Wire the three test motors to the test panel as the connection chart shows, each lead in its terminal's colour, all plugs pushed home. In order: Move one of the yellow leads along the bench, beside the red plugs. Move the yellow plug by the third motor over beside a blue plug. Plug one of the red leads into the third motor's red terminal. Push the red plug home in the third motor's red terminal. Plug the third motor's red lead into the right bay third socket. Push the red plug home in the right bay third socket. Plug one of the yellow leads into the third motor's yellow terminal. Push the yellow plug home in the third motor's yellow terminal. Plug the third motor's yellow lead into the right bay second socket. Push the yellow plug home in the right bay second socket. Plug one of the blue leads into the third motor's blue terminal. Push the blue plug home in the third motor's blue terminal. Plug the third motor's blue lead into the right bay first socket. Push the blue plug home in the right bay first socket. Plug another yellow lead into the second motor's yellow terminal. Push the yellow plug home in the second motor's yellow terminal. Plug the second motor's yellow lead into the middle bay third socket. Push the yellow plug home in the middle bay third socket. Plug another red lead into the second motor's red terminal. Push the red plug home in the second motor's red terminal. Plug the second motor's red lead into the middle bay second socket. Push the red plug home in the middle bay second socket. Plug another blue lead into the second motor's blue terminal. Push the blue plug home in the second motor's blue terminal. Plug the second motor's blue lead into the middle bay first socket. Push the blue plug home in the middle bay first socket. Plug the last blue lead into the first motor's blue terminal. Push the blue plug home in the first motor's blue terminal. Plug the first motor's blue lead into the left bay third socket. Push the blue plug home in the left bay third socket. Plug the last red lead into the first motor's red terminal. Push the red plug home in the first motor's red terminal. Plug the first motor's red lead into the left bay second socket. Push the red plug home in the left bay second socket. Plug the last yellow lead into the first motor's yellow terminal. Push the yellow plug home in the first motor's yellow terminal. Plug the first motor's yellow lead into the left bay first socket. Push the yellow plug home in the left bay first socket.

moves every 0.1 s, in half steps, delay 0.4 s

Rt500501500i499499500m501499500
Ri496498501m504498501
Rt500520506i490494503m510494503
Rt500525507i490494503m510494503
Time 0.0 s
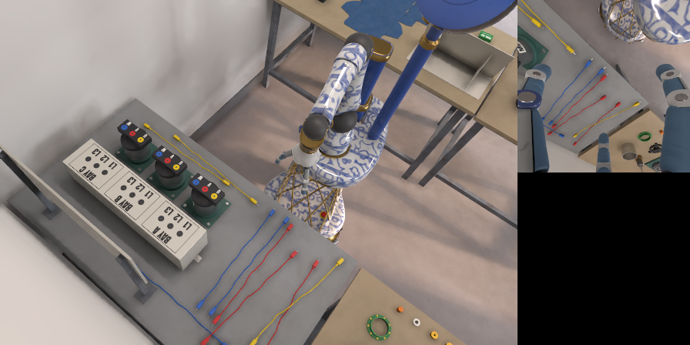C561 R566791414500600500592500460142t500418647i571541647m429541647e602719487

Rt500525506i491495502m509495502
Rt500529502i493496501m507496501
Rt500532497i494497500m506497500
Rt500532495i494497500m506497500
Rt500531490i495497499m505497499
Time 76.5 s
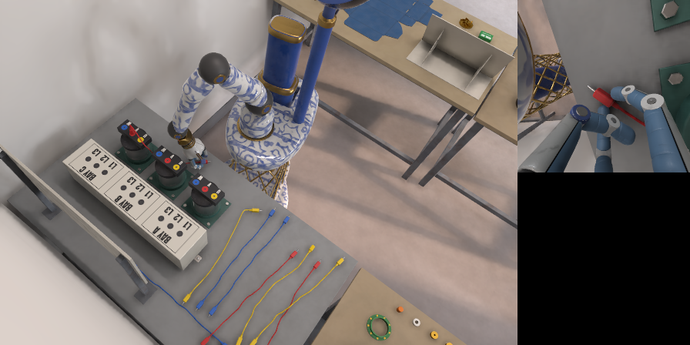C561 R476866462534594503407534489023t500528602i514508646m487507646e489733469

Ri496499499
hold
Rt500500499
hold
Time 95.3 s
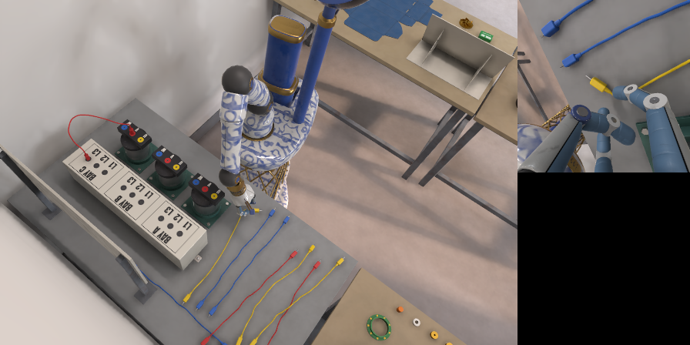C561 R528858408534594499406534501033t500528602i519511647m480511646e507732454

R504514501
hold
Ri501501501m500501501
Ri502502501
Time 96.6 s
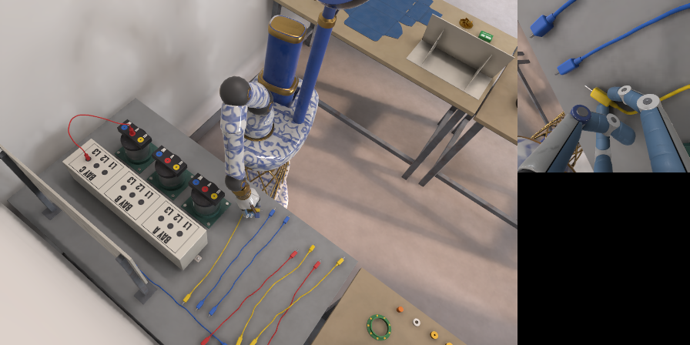C561 R532866409534594500406534502021t500528602i515506647m489504643e506736449

hold
hold
hold
Rt500500501i484494492m515493491
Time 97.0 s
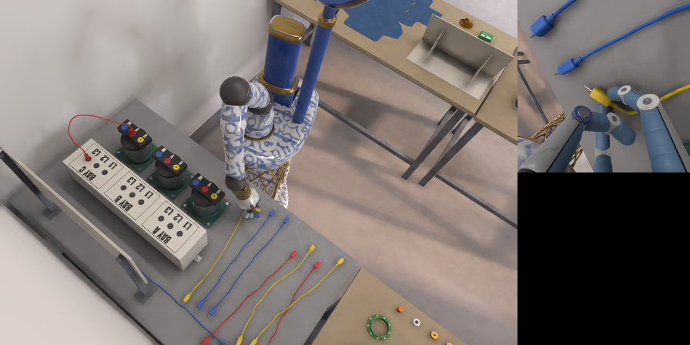C561 R532866409534594500406534502021t500528601i515506647m488505643e506736449

hold
Rt500500502m515494491
Ri486498493m515498492
hold
Rt500500498
hold
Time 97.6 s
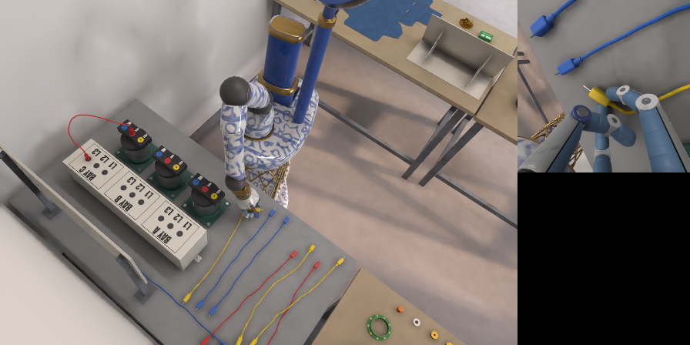C561 R532866409534594500406534502020t500528601i514503646m489502643e506736449

hold
hold
hold
R500472500500494500500
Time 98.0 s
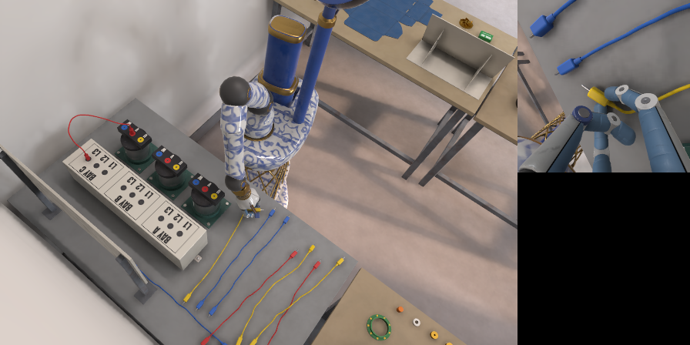C561 R532866409534594500406534502019t500528600i513502645m489501642e506736449

R500444502500486500500
R505426503500474498500
R509424502501466496500
R513436501503464493500
R517448502502462491500
R519458502504462491500
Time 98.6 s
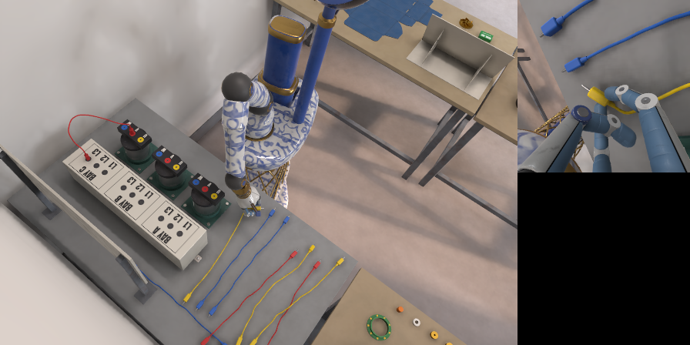C561 R532858409534594502406534495019t500528600i513502645m489501642e510731455

R519460502506462490500
R519462504506462490500
R519462504506462490500
R521460501506464490500
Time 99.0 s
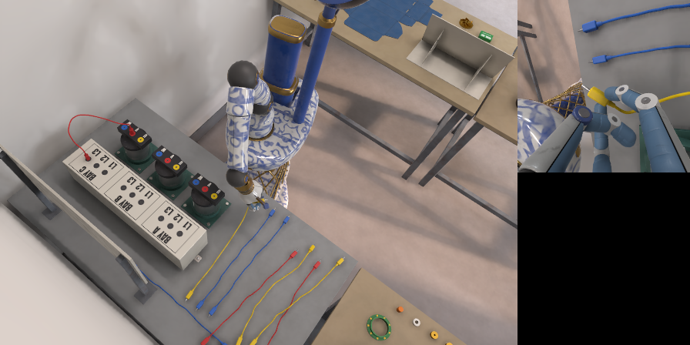C561 R535845410537592512412538471019t500528600i513502645m489501642e512729459

R521460501506464492500
R521462501506462492500
R521462501508462492500
R521462501509462494500
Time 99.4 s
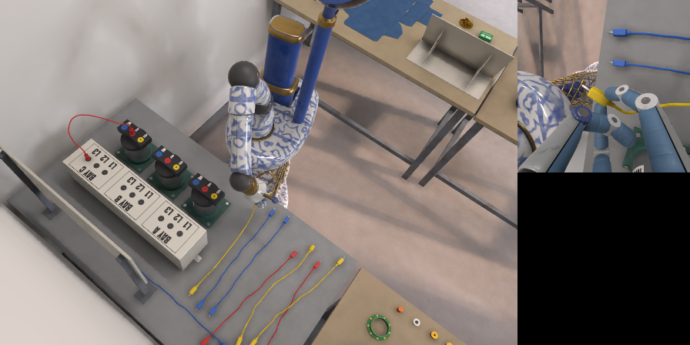C561 R539838411537590524424544452019t500528600i513502645m489501642e512729458

R521460503509464494500
R521460503509464494500
R521462501509462496500
R521462501511462495500
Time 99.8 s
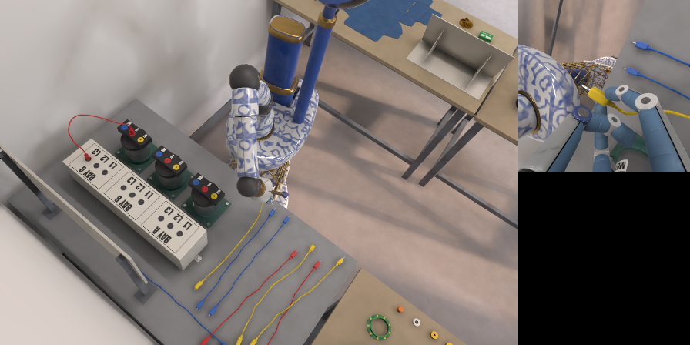C561 R543829412534586537442550436019t500528600i513502645m489501642e513730456

R523462503511462495500
R521460503510464498500
R522460505510464498500
R518462508510462498500
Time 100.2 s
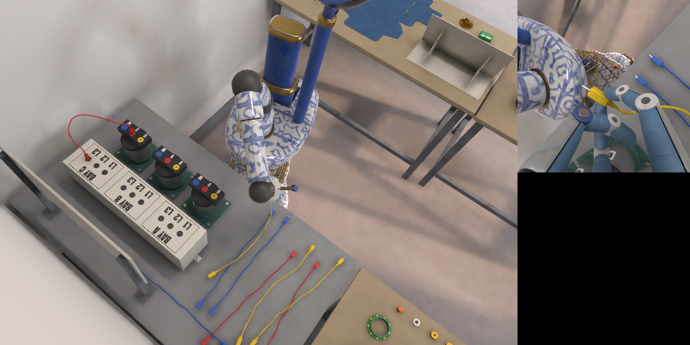C561 R548820413523582552466557425019t500528600i513502645m489501642e516733451

R515462511508462500500
R510462516508462500500
R503462522506462501500e511498504
R486464538502462500500e504482528
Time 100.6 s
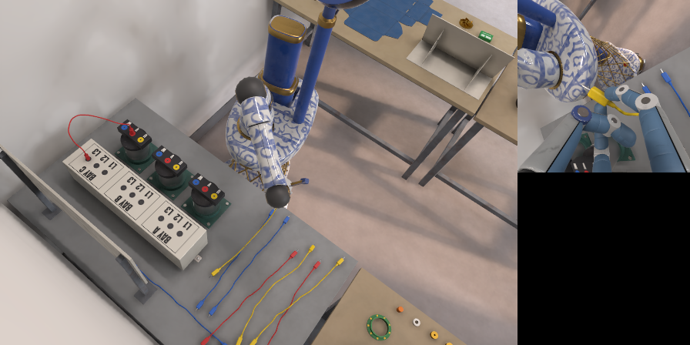C561 R552811414510578562488562423019t500528600i513502645m489501642e520735447

R467464555498462500500e501462557
R448470569494466499500
R433478576489474496500
R424486583487480495500
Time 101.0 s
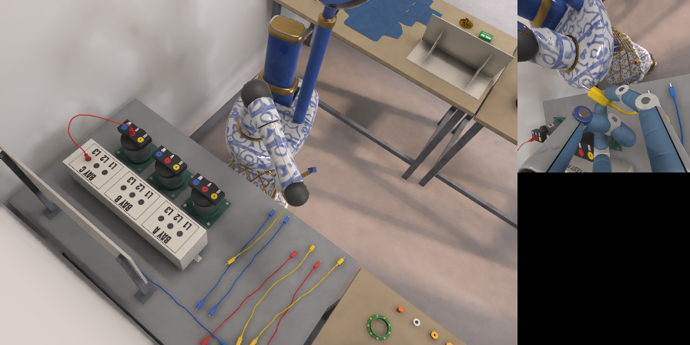C561 R553804417494576565507566425019t500528600i513502645m489501642e522735447

R420490583487486495500
R419496580487490495500
R417498578485494495500
R417500578484494493500
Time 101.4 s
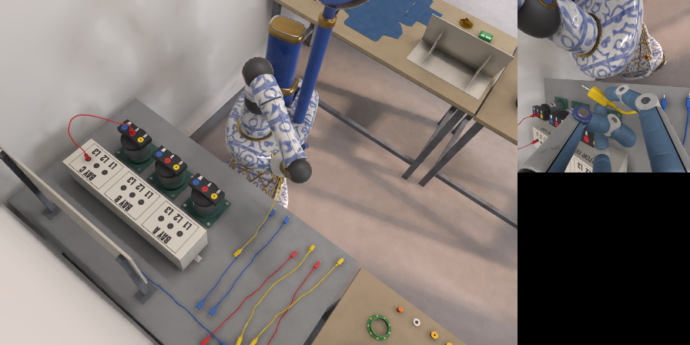C561 R541798432480580557527560425019t500528600i513502645m489501642e524722472

R417502580484494493500
R415502578484496493500
R415502578482496494500
R417502578482494494500
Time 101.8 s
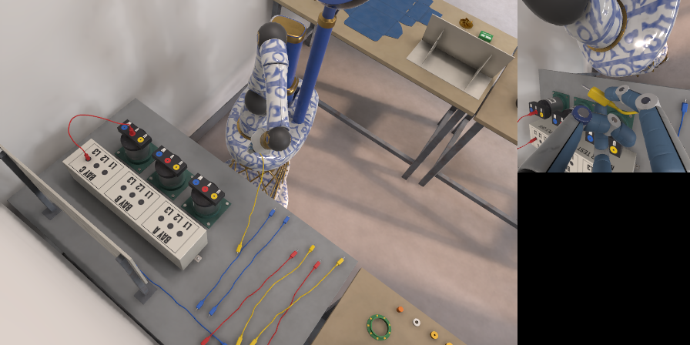C561 R526798447479586547534552422019t500528600i513502645m489501642e535718494

R417502580484494493500
R415502578484496493500
R415504577484496493500
R414504575485496495500
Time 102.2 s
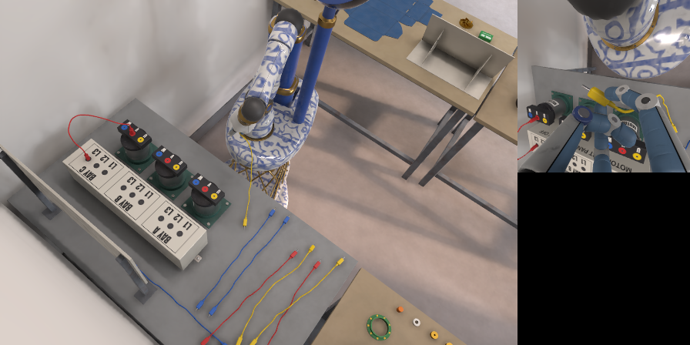C561 R508798463484592536540539417019t500528600i513502645m489501642e549722514

R411502571484496493500
R409502568484496493500
R412504563484498493500
R429504551489500496500
